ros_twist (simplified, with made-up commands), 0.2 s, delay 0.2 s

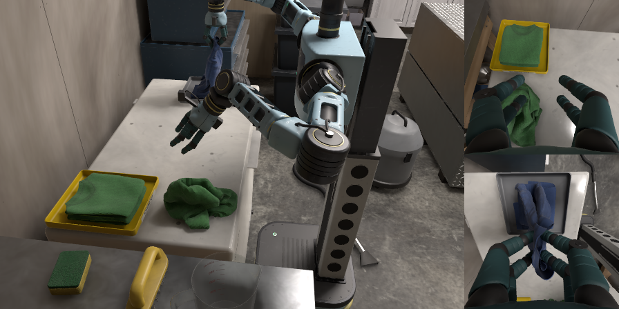R 444 -336 237, 0 0 -100, -100 0 0, 2, tips 17 -13 129, 19 4 129, -19 4 129, -19 -12 130. L 437 292 190, 63 1 -78, 5 -100 3, 50, tips 18 33 131, 19 -33 131, -19 -33 131, -19 33 131. Base. Camera 193 1132 764, 10 -80 -59, -99 -13 1

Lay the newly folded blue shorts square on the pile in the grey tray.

right_twist: {linear: {x: -0.046, y: 0.000, z: -0.046}, angular: {x: 0.00, y: 0.00, z: 0.00}}
right_gripper: {position: 0.000}
right_thumb: {thumb_x: 0.000, thumb_y: 0.000, thumb_z: 0.000}
right_index: {index_x: 0.000, index_y: 0.000, index_z: 0.000}
right_middle: {middle_x: 0.000, middle_y: 0.000, middle_z: 0.000}
right_ring: {ring_x: 0.000, ring_y: 0.000, ring_z: 0.000}
left_twist: {linear: {x: 0.000, y: 0.000, z: 0.000}, angular: {x: 0.00, y: 0.00, z: 0.00}}
left_gripper: {position: 0.050}
left_thumb: {thumb_x: 0.000, thumb_y: 0.000, thumb_z: 0.000}
left_index: {index_x: 0.000, index_y: 0.000, index_z: 0.000}
left_middle: {middle_x: 0.000, middle_y: 0.000, middle_z: 0.000}
left_ring: {ring_x: 0.000, ring_y: 0.000, ring_z: 0.000}
cmd_vel: {linear: {x: 0.000, y: 0.000}, angular: {z: 0.00}}
